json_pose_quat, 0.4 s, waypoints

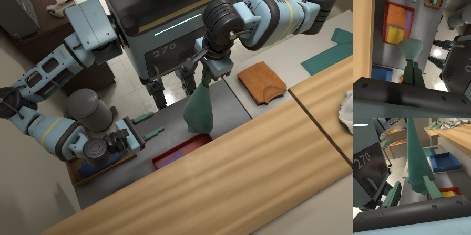R 328 -209 359, -12 95 -28, 99 13 0, 55. L 329 -19 479, 0 -12 -99, -100 1 -1, 2. Base. Camera 610 -234 1045, -35 13 -93, 47 88 -6
{"right": {"position": [0.328, -0.209, 0.359], "rotation": [0.451, -0.529, -0.600, -0.396], "gripper": 0.055}, "left": {"position": [0.329, -0.019, 0.479], "rotation": [0.040, 0.703, -0.709, 0.044], "gripper": 0.002}, "base": [0.000, 0.000, 0.000]}

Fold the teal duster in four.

{"left": {"gripper": 0.003}}
